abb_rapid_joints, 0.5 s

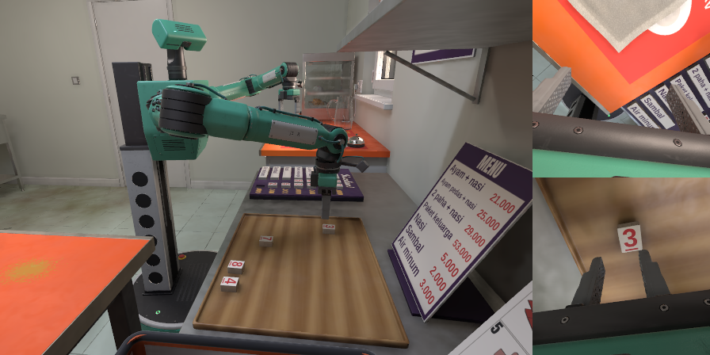R joints 108 70 -120 97 95 -76 37, 557 -485 65, -1 1 -100, -21 -98 -1, 40. L joints 102 52 -84 111 -77 102 -84, 520 240 254, 0 0 -100, 56 -83 0, 110. Torso joints 566. Base. Camera 376 -1247 424, 2 95 -32, 100 -2 -2
T_ROB_R: MoveAbsJ [107.6,69.9,-119.9,97.0,95.0,-76.0,37.2], vmax, fine, tool0;
T_ROB_R: g_MoveTo 39.9;
T_ROB_L: MoveAbsJ [102.3,51.6,-83.8,111.3,-76.6,101.6,-84.3], vmax, fine, tool0;
T_ROB_L: g_MoveTo 110.0;
Set_torso [565.6];
Set_base [0.0,0.0,0.0];

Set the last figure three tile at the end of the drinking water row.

T_ROB_R: MoveAbsJ [106.9,69.6,-119.9,94.1,95.0,-75.4,34.7], vmax, fine, tool0;
